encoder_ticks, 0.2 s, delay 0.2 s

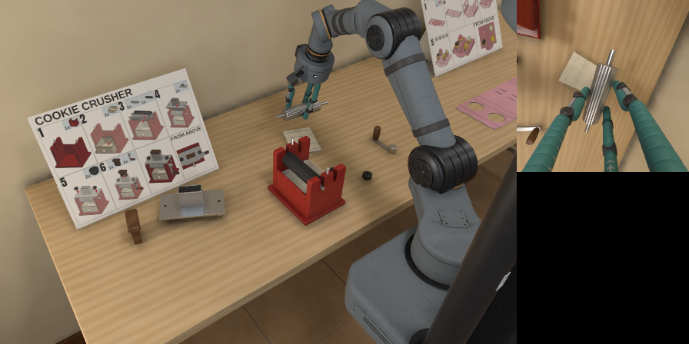R joints 38 -33 39 76 -12 59 11, 693 -132 118, 26 2 -97, 54 83 16, 54. Torso joints 770. Base. Camera -187 591 872, 62 -40 -67, -55 -83 -1
2482,1676,2492,2908,1908,2721,2173,54,770,0,0,2048

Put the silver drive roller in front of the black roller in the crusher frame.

2531,1653,2438,2914,1984,2833,1882,44,770,0,0,2048
